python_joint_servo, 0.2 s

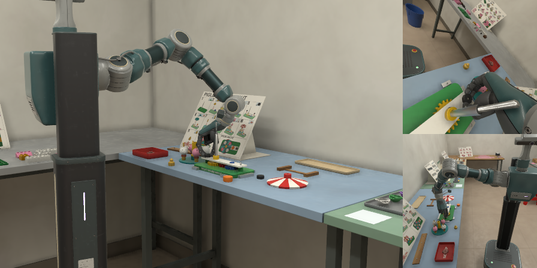R joints 126 54 109 92 69 80 7, 155 -564 56, 0 0 -100, 77 64 0, 18, tips 15 31 124, 24 64 125, 6 65 125, -10 43 56, -22 41 51. Torso joints 655. Base. Camera -1556 307 424, 89 -44 -15, -44 -90 0
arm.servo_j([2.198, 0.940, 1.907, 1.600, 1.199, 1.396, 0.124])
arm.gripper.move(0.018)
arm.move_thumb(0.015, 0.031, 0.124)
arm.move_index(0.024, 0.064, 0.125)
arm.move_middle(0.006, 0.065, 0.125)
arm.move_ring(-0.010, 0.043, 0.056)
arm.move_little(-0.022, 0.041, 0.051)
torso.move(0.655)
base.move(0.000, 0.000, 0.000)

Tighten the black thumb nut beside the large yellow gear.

arm.servo_j([2.196, 0.939, 1.907, 1.592, 1.185, 1.403, 0.117])
arm.gripper.move(0.004)
arm.move_thumb(0.017, 0.039, 0.122)
arm.move_index(0.023, 0.060, 0.124)
arm.move_middle(0.006, 0.061, 0.123)
arm.move_little(-0.021, 0.041, 0.052)
